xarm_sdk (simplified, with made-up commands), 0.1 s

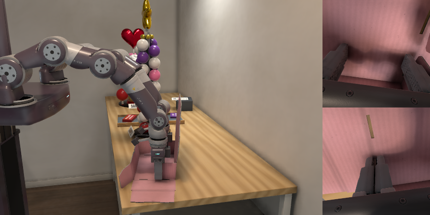R 540 -131 22, -1 0 -100, 1 100 0, 6. L 549 46 15, 0 0 -100, 1 100 0, 94. Base. Camera 584 -1220 572, -3 97 -25, 100 2 -1
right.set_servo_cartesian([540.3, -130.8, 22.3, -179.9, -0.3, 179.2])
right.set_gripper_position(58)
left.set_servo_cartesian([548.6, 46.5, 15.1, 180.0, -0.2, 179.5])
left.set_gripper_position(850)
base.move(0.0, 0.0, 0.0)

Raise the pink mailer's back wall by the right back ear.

right.set_servo_cartesian([543.2, -131.6, 20.3, -179.9, 0.1, 179.0])
right.set_gripper_position(0)
left.set_servo_cartesian([551.1, 46.3, 36.8, 180.2, -0.1, 179.6])
base.move(0.0, 0.1, 0.0)
